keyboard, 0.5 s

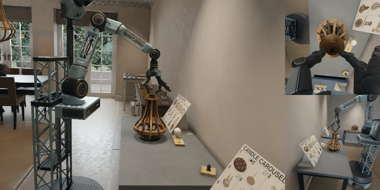R 94 299 1679, 1 100 0, 98 -1 18, 43, tips 0 -34 176, 30 125 157, 0 33 178, -30 125 157. Base. Camera 674, 1 20 98, 100 -5 0

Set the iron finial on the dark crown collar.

> d51 r12 s79 q6 x10 thumb 0 3 -1 index 0 1 -2 middle 0 -6 -1
